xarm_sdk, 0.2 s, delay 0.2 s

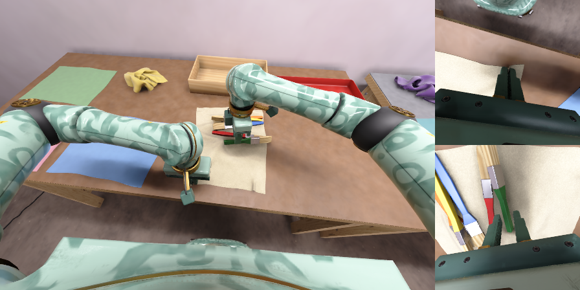R 484 -44 43, -4 -2 -100, -99 -13 4, 22. L 331 88 19, 1 0 -100, 2 100 0, 3. Base. Camera 169 4 481, 54 3 -84, 6 -100 0
right.set_servo_cartesian([484.1, -43.9, 43.4, 177.7, -0.8, -82.4])
right.set_gripper_position(173)
left.set_servo_cartesian([331.4, 87.8, 19.1, 179.9, 0.3, 178.6])
left.set_gripper_position(21)
base.move(0.0, 0.0, 0.0)

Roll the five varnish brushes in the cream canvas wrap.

right.set_servo_cartesian([487.4, -45.2, 18.8, 174.2, -0.6, -83.8])
left.set_gripper_position(25)
base.move(0.1, 0.0, 0.0)
